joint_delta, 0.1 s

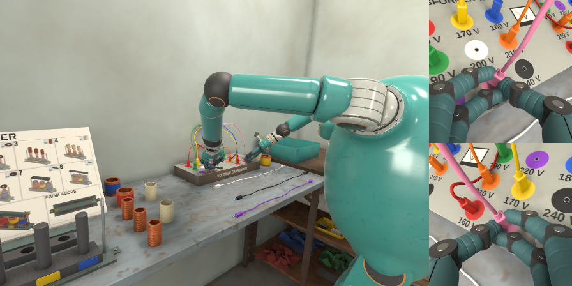R joints 89 55 -107 87 78 -7 133, 612 -122 72, 53 52 -67, 47 -84 -28, 0, tips 0 -7 143, 12 12 147, -12 -5 141. L joints 94 53 -113 86 -89 4 -58, 615 122 77, 52 -52 -68, -50 -83 26, 0, tips 0 6 142, 12 -13 146, -12 4 141. Torso joints 483. Base. Camera -166 860 411, 71 -67 -21, -68 -73 5

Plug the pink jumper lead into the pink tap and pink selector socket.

R504489480487529512479501t500527483i500465479m500486491 L476494521486520514465500t500472480i500530484m500516490 T499 B500500500
